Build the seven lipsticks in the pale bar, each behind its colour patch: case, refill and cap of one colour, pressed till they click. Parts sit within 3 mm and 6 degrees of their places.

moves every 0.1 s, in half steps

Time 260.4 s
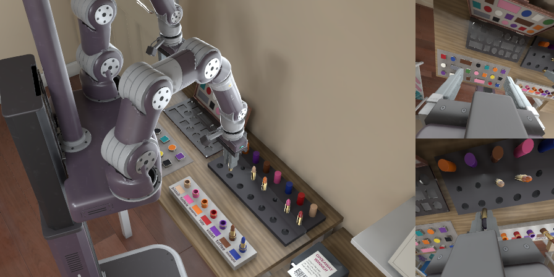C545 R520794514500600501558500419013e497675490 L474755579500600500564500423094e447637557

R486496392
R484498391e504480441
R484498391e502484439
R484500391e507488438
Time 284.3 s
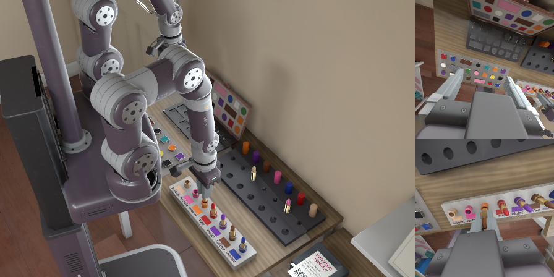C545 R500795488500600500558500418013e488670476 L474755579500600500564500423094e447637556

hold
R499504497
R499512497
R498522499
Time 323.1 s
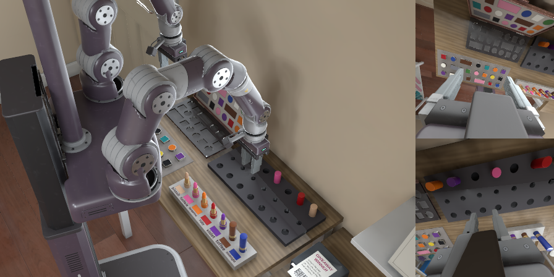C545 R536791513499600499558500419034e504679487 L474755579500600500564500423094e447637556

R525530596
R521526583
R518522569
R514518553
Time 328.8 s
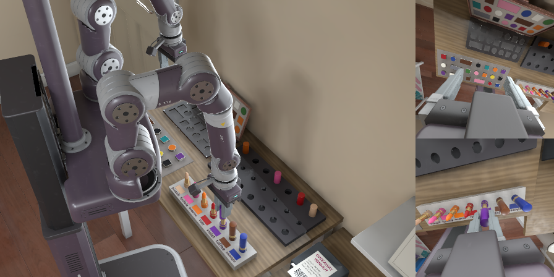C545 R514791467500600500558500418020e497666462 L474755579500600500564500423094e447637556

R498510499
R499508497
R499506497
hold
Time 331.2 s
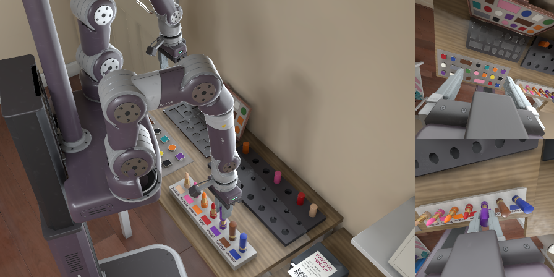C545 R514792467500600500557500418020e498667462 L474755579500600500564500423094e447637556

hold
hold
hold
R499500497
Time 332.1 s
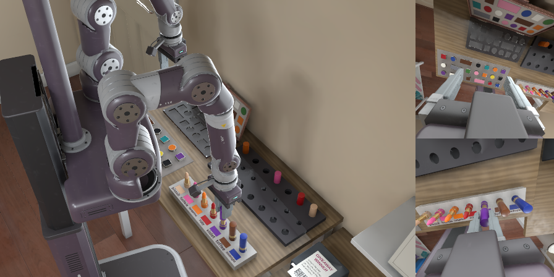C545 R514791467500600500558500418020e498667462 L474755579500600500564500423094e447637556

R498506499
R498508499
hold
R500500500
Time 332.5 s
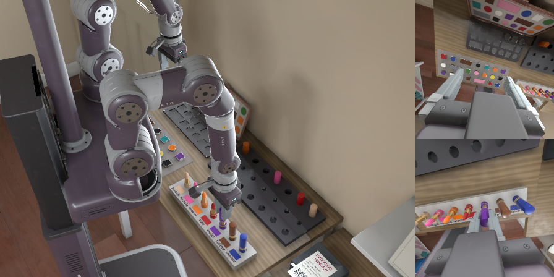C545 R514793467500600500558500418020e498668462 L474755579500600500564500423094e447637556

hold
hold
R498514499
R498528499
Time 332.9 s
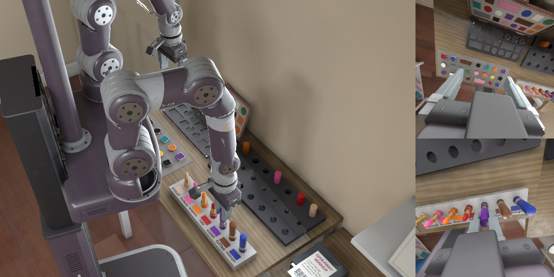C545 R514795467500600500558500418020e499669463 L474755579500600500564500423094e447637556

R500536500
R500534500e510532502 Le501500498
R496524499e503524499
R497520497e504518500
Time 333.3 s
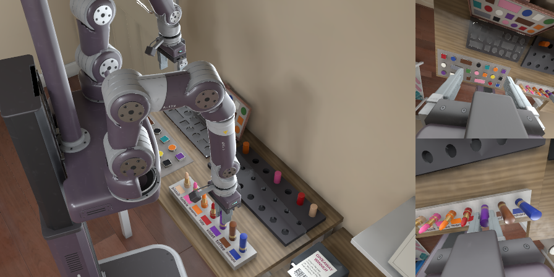C545 R514797468501600500557499418020e500673463 L473755579500600500564500423094e447637556

R497506497e494506498
R499492497e487494495
R499488497
hold
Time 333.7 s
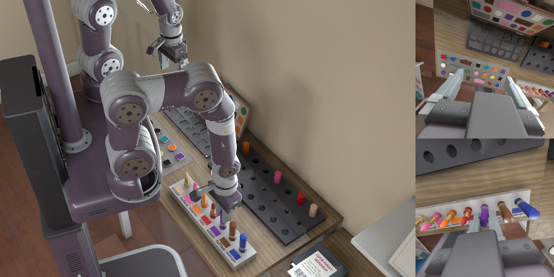C545 R514796467500600500558500418020e498672462 L474755579500600500564500423094e447637556

R496496499
R496498499500500500500
R498498499
hold
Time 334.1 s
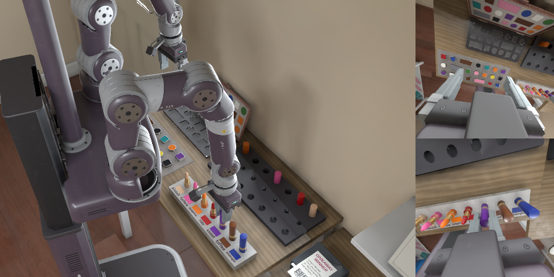C545 R514796467500600500558500418020e498671462 L474755579500600500564500423094e447637556

hold
R498504499
R499508497
R499506497
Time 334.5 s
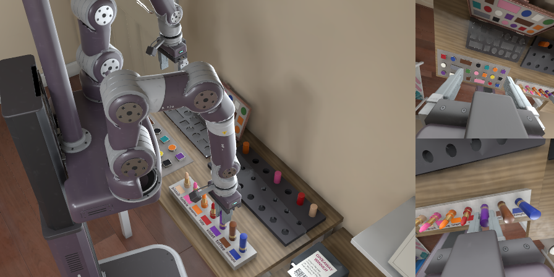C545 R514797467500600500558500418020e499672462 L474755579500600500564500423094e447637556

hold
hold
R498498499500500500514
hold
hold
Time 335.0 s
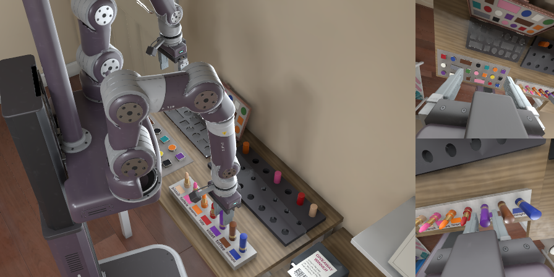C545 R514797467500600500557500418034e499672462 L474755579500600500564500423094e447637556

hold
R500496500
R504476501
R513456505
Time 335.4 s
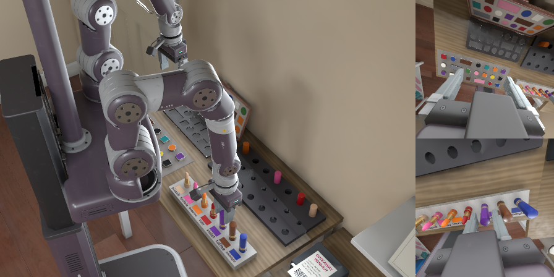C545 R515794468500600500558500418034e498671462 L474755579500600500564500423094e447637556

R539452515
R565462525
R586482533
R594500539
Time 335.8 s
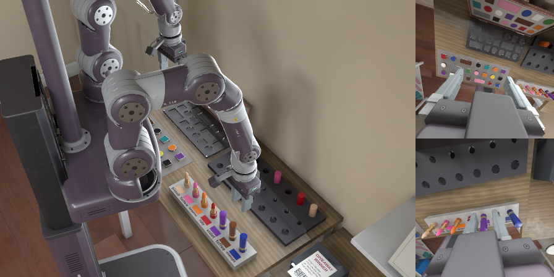C545 R529788473500600500557500418034e500667463 L474755579500600500564500423094e447637556

R596510540
R594516539
R595520537501498498500
R593522536
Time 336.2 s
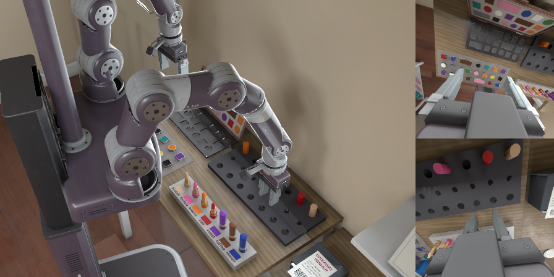C545 R550791482499600500558500419034e511676468 L474755579500600500564500423094e447637556

R592522538
R592522538
R583522534
R567518526
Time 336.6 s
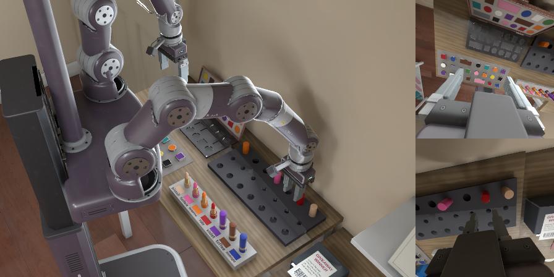C545 R568796489499600500558500419034e521689472 L474755579500600500564500423094e447637556

R548516519
R532512512
R515508506
R504502501
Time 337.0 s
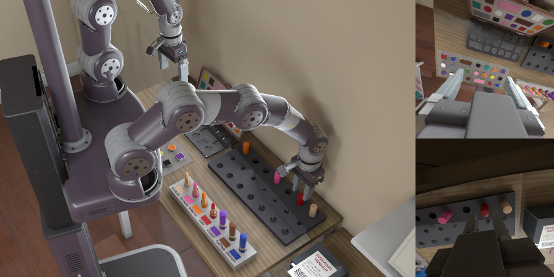C545 R574798491500600500558500419034e525696474 L474755579500600500564500423094e447637556

hold
hold
R498516499
R498532499
R498538499
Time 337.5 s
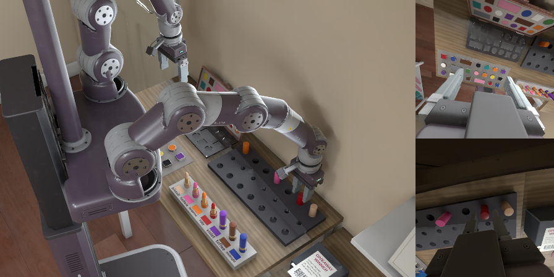C545 R574802491500600500558500419034e525699474 L474755579500600500564500423094e447637556

R498532499
R496520499
hold
R498498499
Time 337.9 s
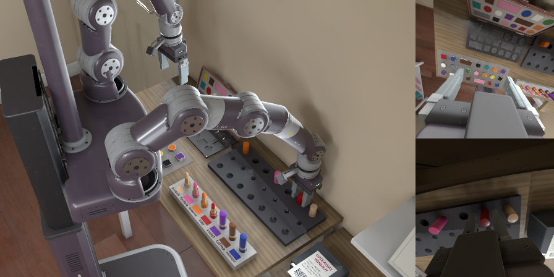C545 R574806491500600500558500419034e526703474 L474755579500600500564500423094e447637556

hold
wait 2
R498498499500500500466
hold
hold
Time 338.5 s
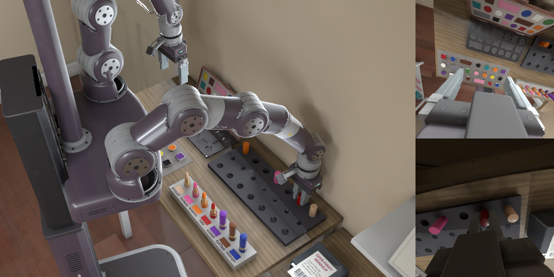C545 R574806491500600500558500419020e526703474 L474755579500600500564500423094e447637556

hold
R499490497
R499474497
R490460498
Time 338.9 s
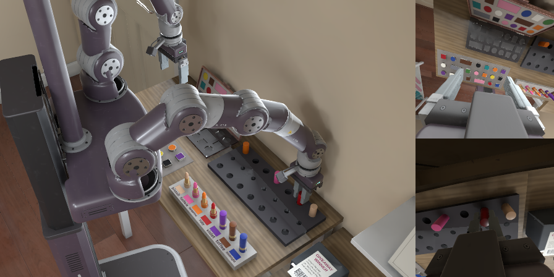C545 R574803491500600500558500419020e525701474 L474755579500600500564500423094e447637556

R474450494
R450448489
R423454483
R405462478
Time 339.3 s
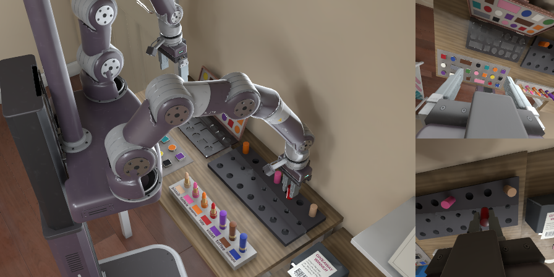C545 R562794489501600500558499419020e519687473 L474755579500600500564500423094e447637556

R399468478e445440487
R397474477
R397476477
R397478477
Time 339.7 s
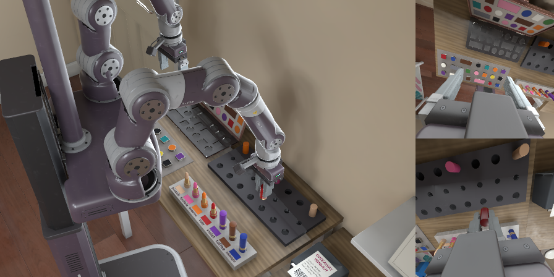C545 R541788485501600500558499419020e507675470 L474755579500600500564500423094e447637556

R398478475499502502500
R398480475
R395480477
R403484479
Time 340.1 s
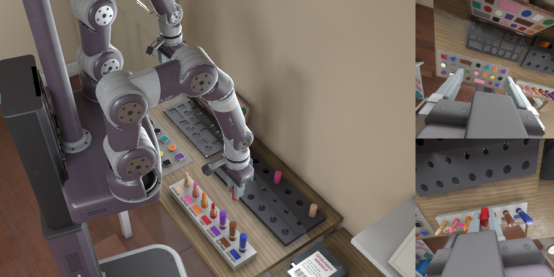C545 R520784480501600500558499418020e495665467 L474755579500600500564500423094e447637556

R417490481
R433496485e482480502 Le498500499
R451502487e499488508
R471504493e507492509 Le501498503
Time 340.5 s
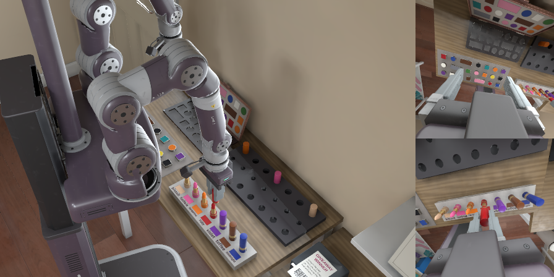C545 R508784477501600500558500418020e490661467 L474755579500600500564500423094e447637556

hold
hold
hold
R497508497
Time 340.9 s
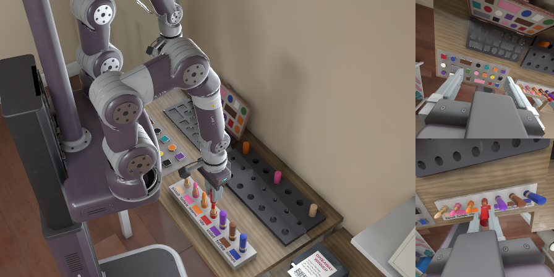C545 R507785477500600500558500418020e490660468 L474755579500600500564500423094e447637556

R497518497
R496526499
R498528499
R498522499
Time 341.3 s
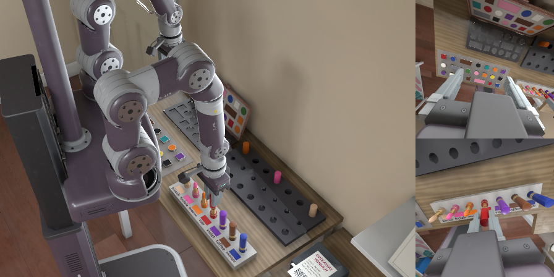C545 R507790477500600500558500418020e493665470 L474755579500600500564500423094e447637556

R501514498
R499510497
R498508499
hold
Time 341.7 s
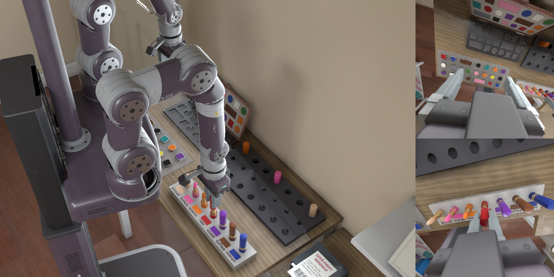C545 R507792477501600500558500418020e495666470 L474755579500600500564500423094e447637556

hold
hold
R499500497
R499494497
R498492499
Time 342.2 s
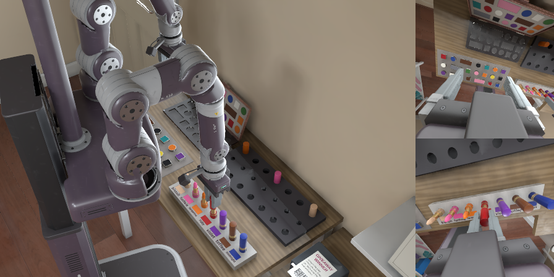C545 R507791477500600500558500418020e494666470 L474755579500600500564500423094e447637556

R498494499
R498500499
R499504497
R499508497
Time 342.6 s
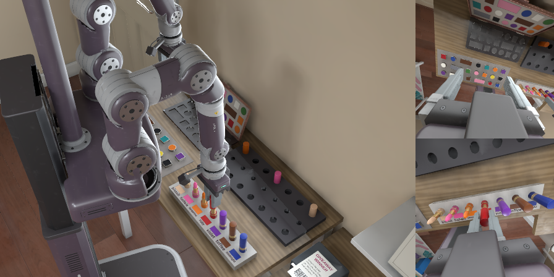C545 R507791477500600500558500418020e494666470 L474755579500600500564500423094e447637556

R500508500
R498506499
hold
hold
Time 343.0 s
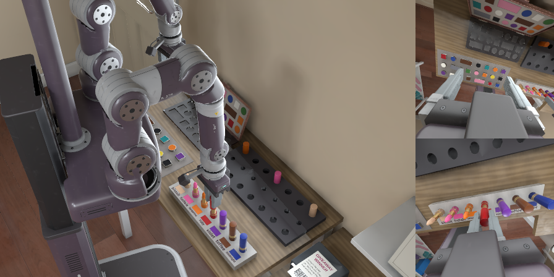C545 R507792477501600500558500418020e495666470 L474755579500600500564500423094e447637556

hold
R499500497
R498494499
R500494500
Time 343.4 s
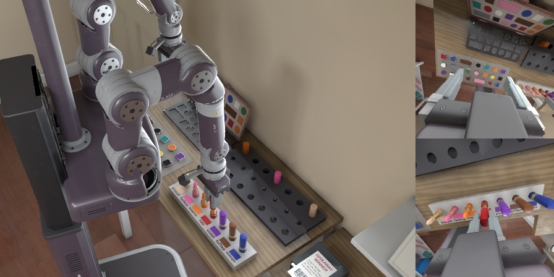C545 R507791477500600500558500418020e494666470 L474755579500600500564500423094e447637556

hold
hold
R498502499
R498506499
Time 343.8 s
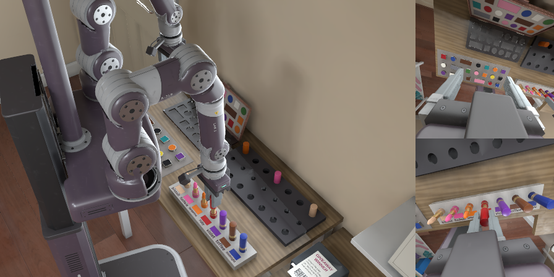C545 R507791477500600500558500418020e494666470 L474755579500600500564500423094e447637556

R498508499
R499506497
hold
hold
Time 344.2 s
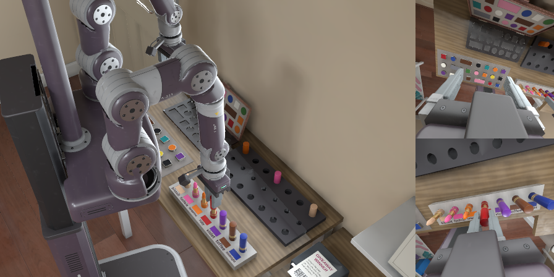C545 R507792477501600500558500418020e495667470 L474755579500600500564500423094e447637556

hold
R498500499
R498494499
R498494499
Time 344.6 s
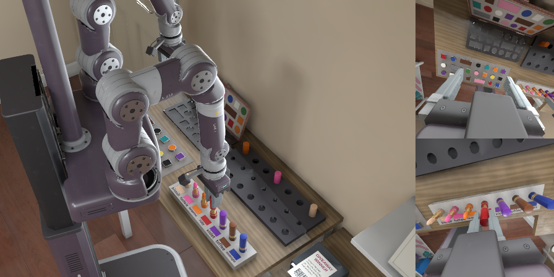C545 R507791477500600500558500418020e494666470 L474755579500600500564500423094e447637556

hold
R498500499
R500502500
R501506498
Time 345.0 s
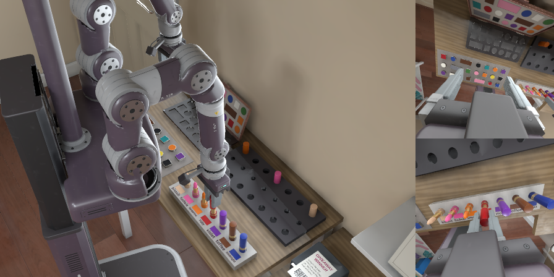C545 R507791477500600500558500418020e494666470 L474755579500600500564500423094e447637556

R499508497
hold
R498502499
hold
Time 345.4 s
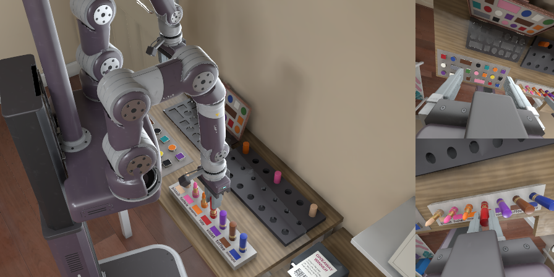C545 R507793477500600500558500418020e495667471 L474755579500600500564500423094e447637556

hold
R498512499e500512500
R498528499e498528499 Le495506496
R499536497e498538499 Le499502497
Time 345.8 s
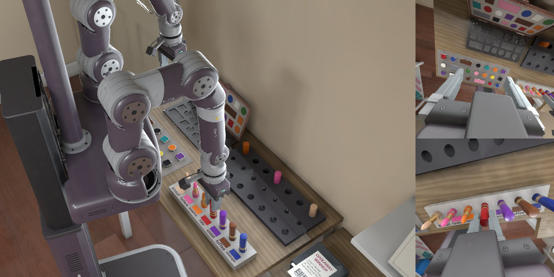C545 R507797477500600500558500418020e495670471 L474755579500600500564500423094e446638556

R501532498e499534497 Le504498501
R499524497e502524501
R497520497e506516502
R497506497e500502500
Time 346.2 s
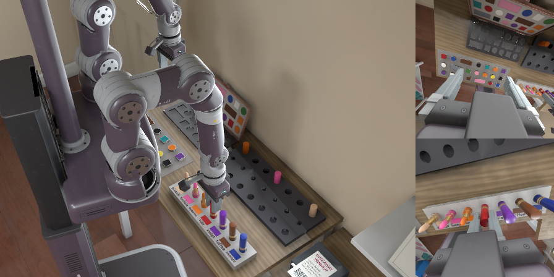C545 R507797477501600500558500418020e494673470 L473755579500600500564500423094e447637556

R499492497e491494496
R499488497e493492497
hold
hold
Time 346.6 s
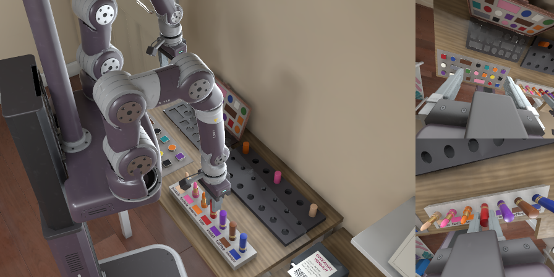C545 R507796477500600500558500418020e493671469 L474755579500600500564500423094e447637557

R496498499
hold
R498504499
R498508499
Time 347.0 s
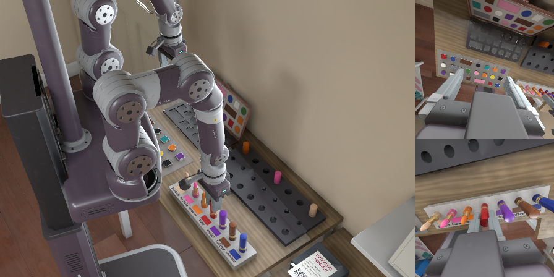C545 R507797477500600500558500418020e493672469 L474755579500600500564500423094e447637557

hold
R499502497
hold
hold
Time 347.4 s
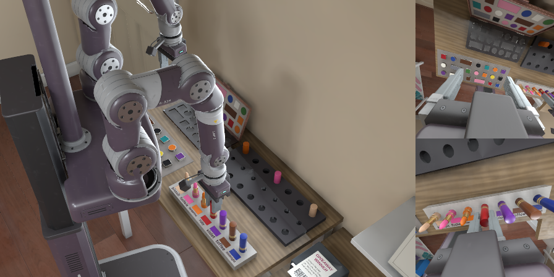C545 R507797477500600500558500418020e493672470 L474755579500600500564500423094e447637557

R496500499499500502514
R498498499
R501498498500500500500
R501498498
